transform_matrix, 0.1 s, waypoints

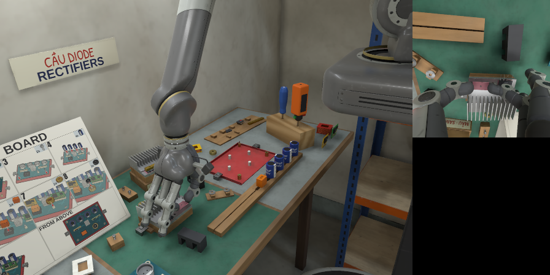R 443 319 43, 0 5 -100, 3 100 5, 26, tips 0 -27 158, 30 100 174, 0 23 160, -30 100 174. Base. Camera -41 796 570, 56 -70 -44, -80 -60 -7
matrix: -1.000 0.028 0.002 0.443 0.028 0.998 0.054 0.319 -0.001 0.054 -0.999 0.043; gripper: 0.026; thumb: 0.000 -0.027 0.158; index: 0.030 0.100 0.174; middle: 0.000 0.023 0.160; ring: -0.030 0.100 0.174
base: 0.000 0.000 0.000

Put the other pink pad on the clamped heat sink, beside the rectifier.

matrix: -1.000 0.030 0.003 0.443 0.030 0.998 0.054 0.319 -0.001 0.054 -0.999 0.042; gripper: 0.011; thumb: 0.000 -0.024 0.157; middle: 0.000 0.018 0.158; ring: -0.030 0.101 0.174
